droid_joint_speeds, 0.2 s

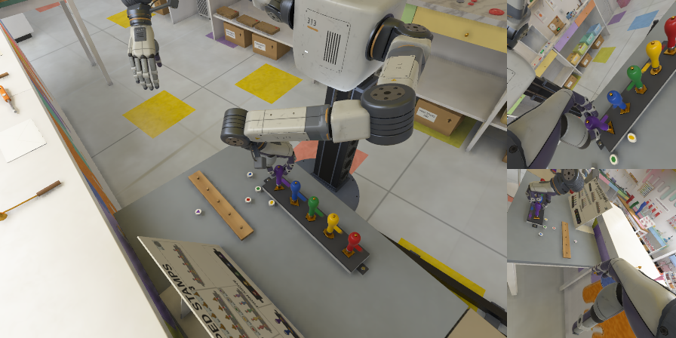R joints -39 117 42 97 129 -55 -32, 540 -319 1113, 0 0 -100, 65 76 0, 96, tips 15 -12 123, 21 106 124, 4 106 125, -13 107 122, -28 104 102. L joints 98 23 -108 85 120 -106 -145, 474 136 960, 0 -2 -100, 91 -41 0, 19, tips 16 -30 124, 24 -63 125, 6 -66 125, -10 -42 56, -22 -42 51. Torso joints 696. Base. Camera 885 500 1638, -42 -48 -77, -71 70 -5

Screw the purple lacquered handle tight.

[0.00, 0.01, 0.00, 0.00, 0.00, 0.00, 0.01, 0.00, 0.000, 0.000, 0.000, 0.000, 0.000, 0.000, 0.000, 0.000, 0.000, 0.000, 0.000, 0.000, 0.000, 0.000, 0.000, 0.01, 0.00, 0.02, 0.09, -0.13, -0.04, -0.22, 0.95, 0.000, 0.000, 0.000, 0.000, 0.000, 0.000, 0.000, 0.000, 0.000, 0.000, 0.000, 0.000, 0.000, 0.000, 0.000, -0.003, 0.000, 0.000, 0.00]
